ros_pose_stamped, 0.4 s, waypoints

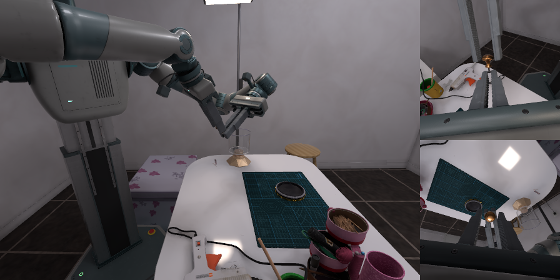R 499 254 1094, 0 53 -85, -95 26 16, 35. L 500 287 1058, 0 -85 -53, -100 0 0, 8. Camera 925 -165 1272, -69 62 -36, 68 74 -3
right_pose: {position: {x: 0.4986, y: 0.2542, z: 1.0937}, orientation: {x: -0.566, y: 0.778, z: 0.221, w: 0.161}}
right_gripper: {position: 0.0350}
left_pose: {position: {x: 0.4996, y: 0.2874, z: 1.0583}, orientation: {x: 0.618, y: -0.619, z: 0.345, w: 0.342}}
left_gripper: {position: 0.0077}

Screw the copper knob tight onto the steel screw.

right_pose: {position: {x: 0.4989, y: 0.2544, z: 1.0937}, orientation: {x: -0.255, y: 0.927, z: 0.265, w: 0.075}}
right_gripper: {position: 0.0000}
left_pose: {position: {x: 0.4997, y: 0.2874, z: 1.0583}, orientation: {x: 0.617, y: -0.618, z: 0.345, w: 0.343}}
left_gripper: {position: 0.0000}
